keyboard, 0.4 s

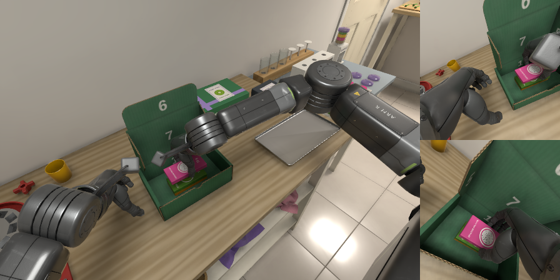R -93 499 406, 0 100 0, -56 0 83, 50, tips 15 12 124, 21 77 125, 4 77 125, -13 77 122, -27 74 109. L -197 446 271, 29 94 19, 56 0 -83, 69, tips 15 -5 124, 21 -89 125, 4 -89 125, -12 -89 121, -27 -87 110. Base. Camera 585, -3 70 71, 100 4 0

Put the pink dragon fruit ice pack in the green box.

R> a1 f28 w2 x15
